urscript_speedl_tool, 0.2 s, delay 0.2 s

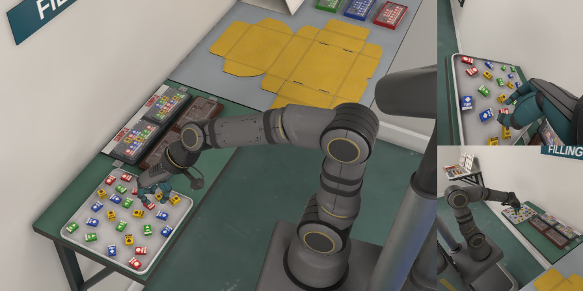R -137 979 770, 0 100 0, -100 0 -8, 12, tips 13 21 104, 13 54 105, 5 36 62. Base. Camera 1829, 1 72 69, 100 -1 0

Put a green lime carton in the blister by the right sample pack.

speedl(in_tool([0.041, 0.014, 0.019, 0.00, 0.04, -0.09]), a=5)
rq_move(214)
set_thumb([0.000, 0.000, 0.000])
set_index([0.000, 0.000, 0.000])
set_middle([0.000, 0.000, 0.000])
set_base([0.000, 0.000, 0.00])
